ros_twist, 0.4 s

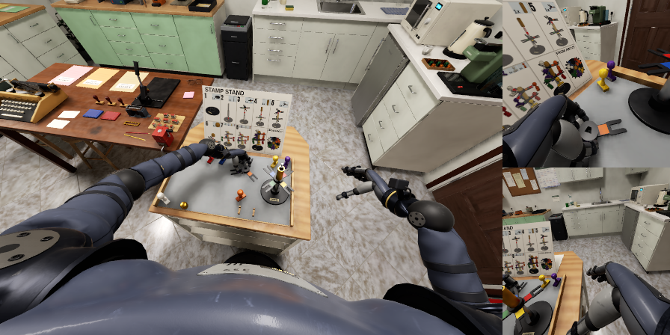R 424 -262 211, 21 63 -75, 95 -31 0, 96, tips 15 -12 123, 21 106 124, 4 106 125, -13 107 122, -28 104 102. L 553 99 26, -28 -42 -86, -83 55 0, 23, tips 15 -20 125, 15 -72 126, 7 -44 74, -10 -40 66, -21 -39 60. Base. Head 8 57. Camera 119 10 717, 54 8 -84, 14 -99 0

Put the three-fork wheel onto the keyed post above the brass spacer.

right_twist: {linear: {x: 0.000, y: 0.000, z: 0.000}, angular: {x: 0.00, y: 0.00, z: 0.00}}
right_gripper: {position: 0.096}
right_thumb: {thumb_x: 0.000, thumb_y: 0.000, thumb_z: 0.000}
right_index: {index_x: 0.000, index_y: 0.000, index_z: 0.000}
right_middle: {middle_x: 0.000, middle_y: 0.000, middle_z: 0.000}
right_ring: {ring_x: 0.000, ring_y: 0.000, ring_z: 0.000}
right_little: {little_x: 0.000, little_y: 0.000, little_z: 0.000}
left_twist: {linear: {x: 0.000, y: 0.000, z: 0.000}, angular: {x: 0.00, y: 0.00, z: 0.00}}
left_gripper: {position: 0.006}
left_thumb: {thumb_x: 0.002, thumb_y: -0.026, thumb_z: -0.004}
left_index: {index_x: 0.005, index_y: 0.030, index_z: -0.006}
left_middle: {middle_x: 0.000, middle_y: 0.000, middle_z: -0.003}
left_ring: {ring_x: 0.000, ring_y: 0.000, ring_z: -0.005}
left_little: {little_x: 0.001, little_y: 0.000, little_z: -0.003}
cmd_vel: {linear: {x: 0.000, y: 0.000}, angular: {z: 0.000}}
head: {pan: 0.00, tilt: 0.00}
